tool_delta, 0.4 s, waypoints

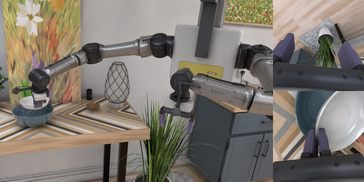R -474 474 1117, -22 91 34, -52 -41 75, 7. L 174 369 765, 0 100 0, -90 0 43, 94. Base. Camera 1367, 2 31 95, 100 -8 0

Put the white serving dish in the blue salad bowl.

R509505502499501500493 L500500500 B500500500
